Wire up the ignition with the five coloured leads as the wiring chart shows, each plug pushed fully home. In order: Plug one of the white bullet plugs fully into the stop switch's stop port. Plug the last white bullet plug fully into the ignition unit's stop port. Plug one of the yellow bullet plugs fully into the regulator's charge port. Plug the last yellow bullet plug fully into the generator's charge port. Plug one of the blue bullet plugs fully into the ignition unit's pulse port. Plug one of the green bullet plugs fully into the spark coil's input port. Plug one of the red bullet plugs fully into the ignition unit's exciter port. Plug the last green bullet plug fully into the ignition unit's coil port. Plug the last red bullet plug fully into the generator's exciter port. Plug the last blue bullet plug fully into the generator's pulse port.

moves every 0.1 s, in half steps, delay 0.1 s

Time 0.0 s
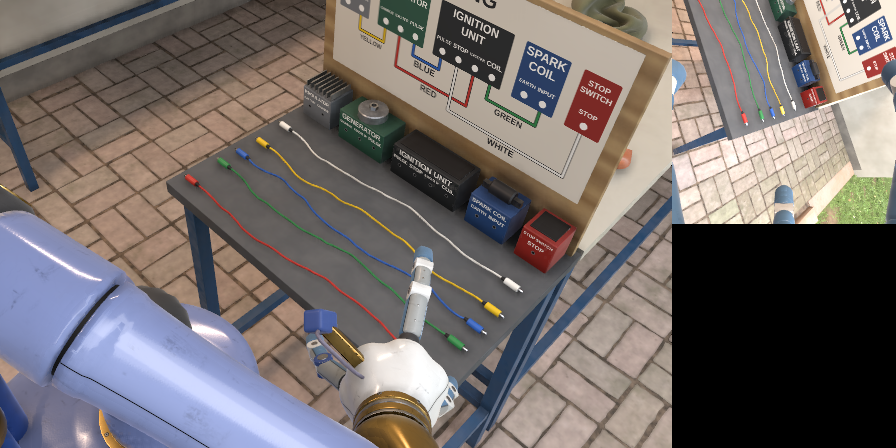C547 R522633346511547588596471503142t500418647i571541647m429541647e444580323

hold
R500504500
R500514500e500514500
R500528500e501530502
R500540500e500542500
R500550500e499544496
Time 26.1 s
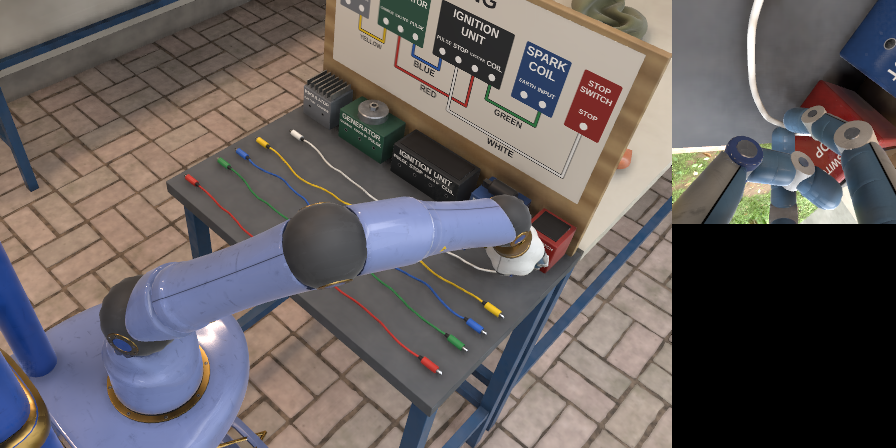C547 R592717439538584539558445561015t500528600i508504647m492504647e504635373

Rt500500502i507504500m493504500
Ri508505500m492504500
Ri504503500m496502500
Rt500500498i501501500m499501500
Rt500499497
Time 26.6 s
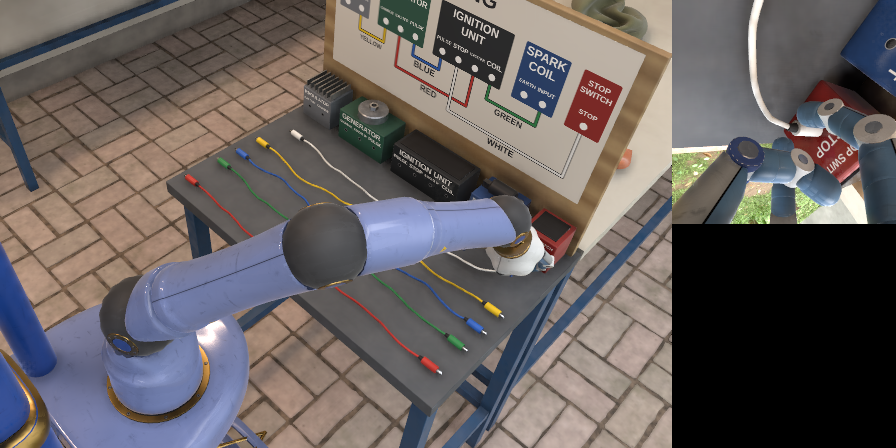C547 R592717439538584539558446561029t500528601i517510646m483509646e504635373

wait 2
R494478493t500478522i502501486m498502486
R485458491500498500500t500455531
R466454503498488501500t500460525i503502490m497502490
R448462522499476502500t500476511
R432478542501468502500t500488504
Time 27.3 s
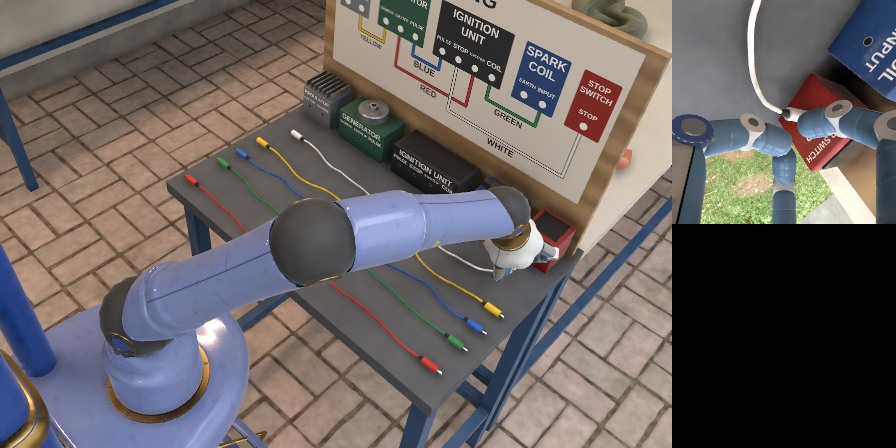C547 R588710439536584540556446563018t500490628i518510633m482511633e500632372

R421494556501466502500
R417502563499466502500e492496492
R415502563499464502500
R415502563501464502500
R416502565501466502500
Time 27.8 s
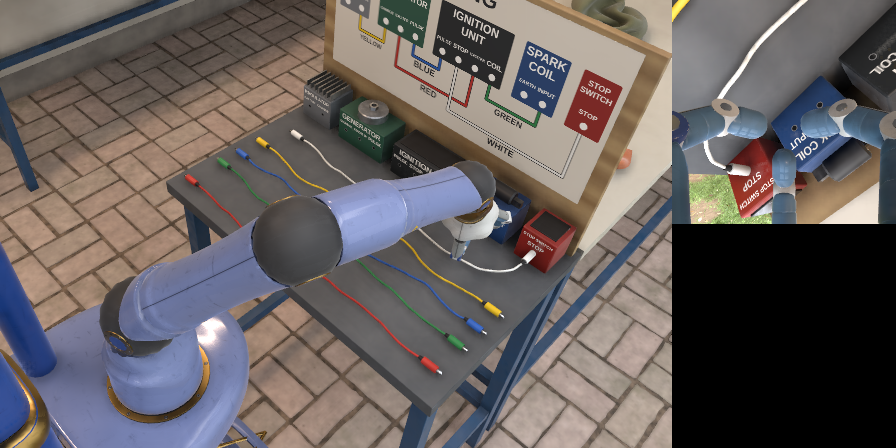C547 R567708453522585548535447577028t500478632i519511633m481511633e497629369

R416502567499466502500
R420502566498464501500
R421502568500464500500
R421500570501464502500
R424500572499466502500
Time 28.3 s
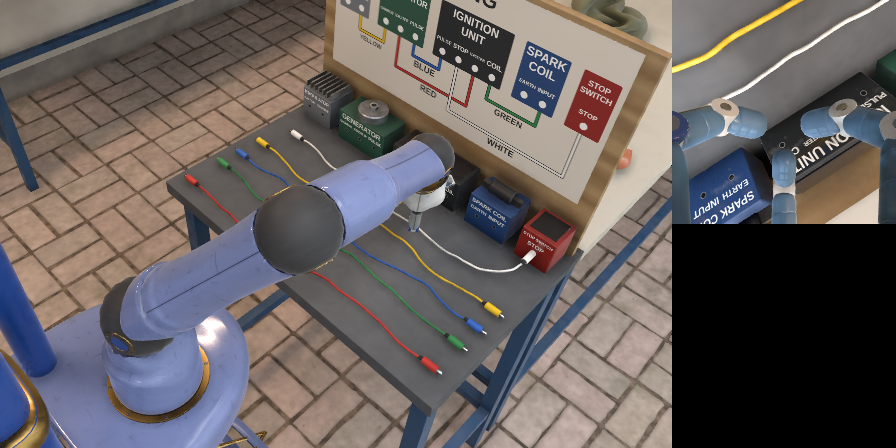C547 R542709472504585552505448585028t500478632i519511633m481511633e498629375

R424502573498466501500
R425502575500466500500e527522540
R429502576501466502500e530526546
R433500577501466502500e527526557
R430502580498464501500e521526567
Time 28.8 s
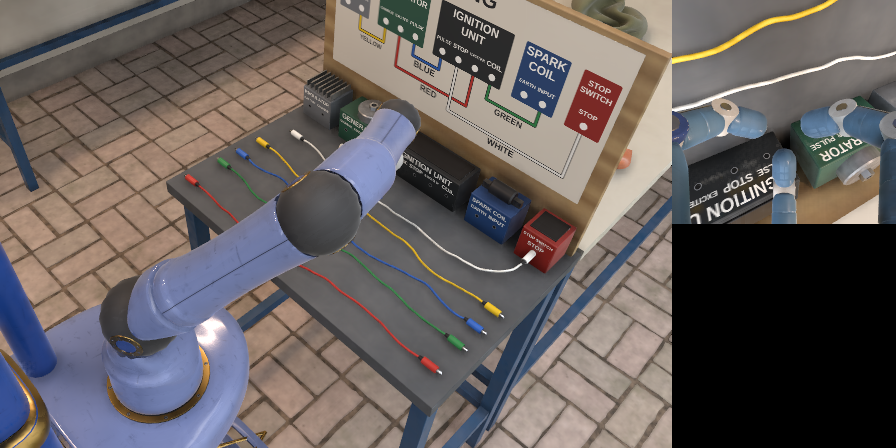C547 R523709489489586550482448584028t500478632i519511633m481511633e503632384

R430502582500464500500e519528572
R432500582500466500500e516532576
R434500581500468500500e510534580
R434502581499466498500e506536585
R436506579499468498500
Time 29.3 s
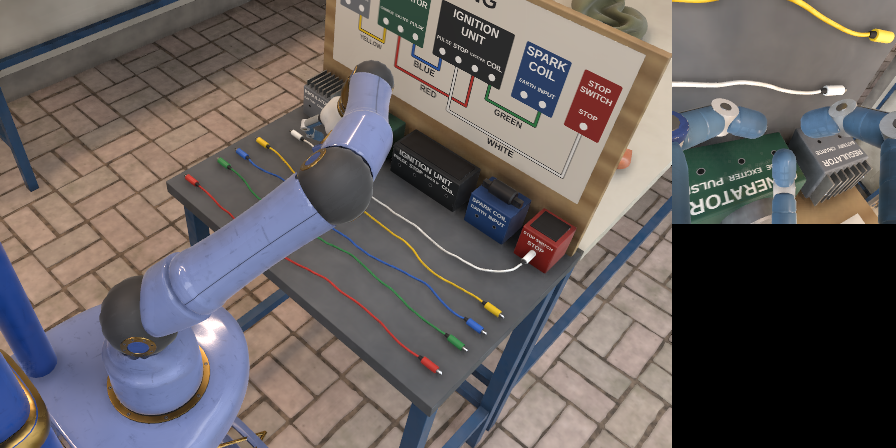C547 R502709513472586542453450573028t500478632i519511633m481511633e507642409

R444514570500470500500
R461524547502476499500
R478530526502484499500
R490520511502492499500
hold
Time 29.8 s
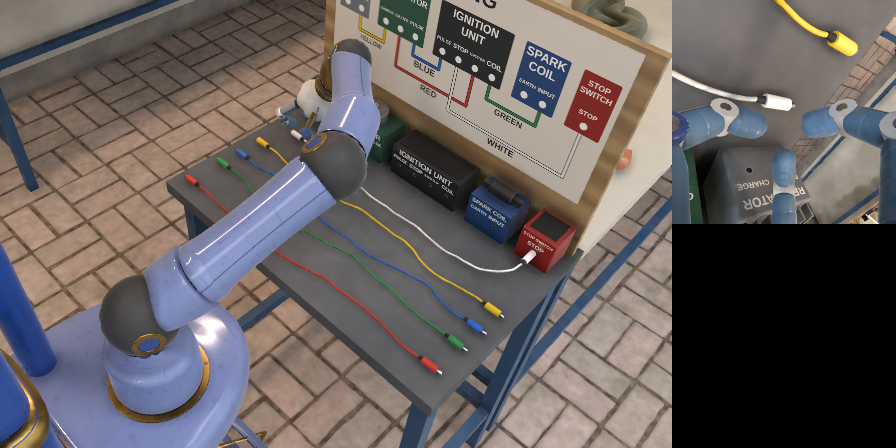C547 R491714525464587535438450561028t500478632i519511633m481511633e507650423

hold
hold
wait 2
R502498499
hold
hold
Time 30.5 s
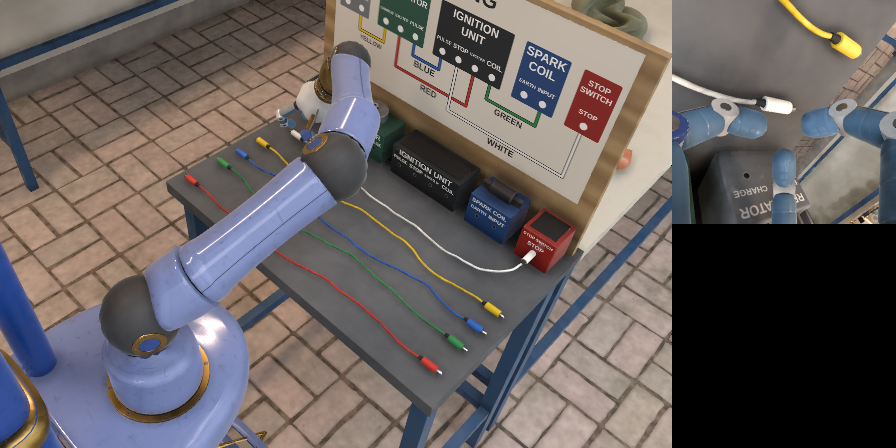C547 R491715526464587535438450560028t500478632i519511633m481511633e507651423

hold
Rt500509506
Rt500511504
Rt500518494
Rt500520489
Rt500520488
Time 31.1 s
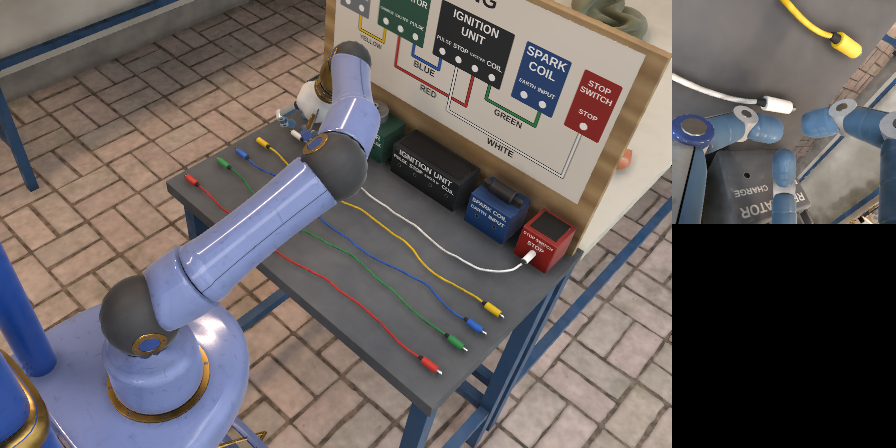C547 R491715526464586535438450560017t500494632i519511633m481511633e507651423

Rt500518486
Rt500516484
Rt500515483
Rt500513484
hold
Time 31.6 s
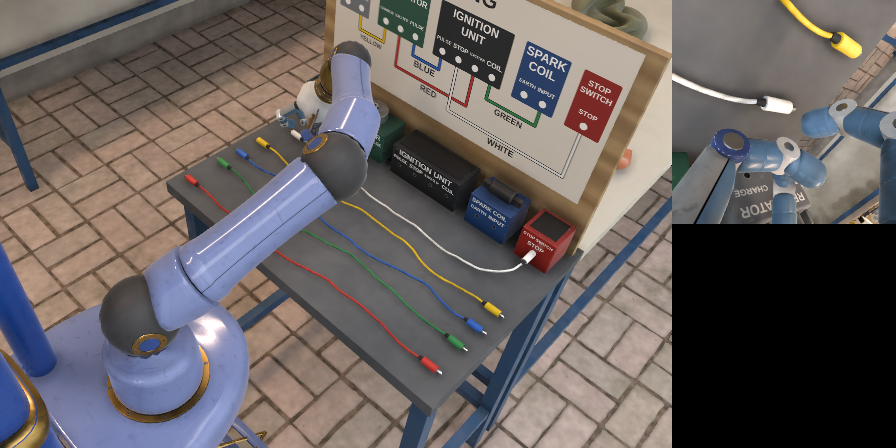C547 R491715526464586535438450560028t500522608i519511633m481511633e507651423

hold
R502514501t500501499
R502532501t500500501
R502540501
R502538499500502500500t500500501
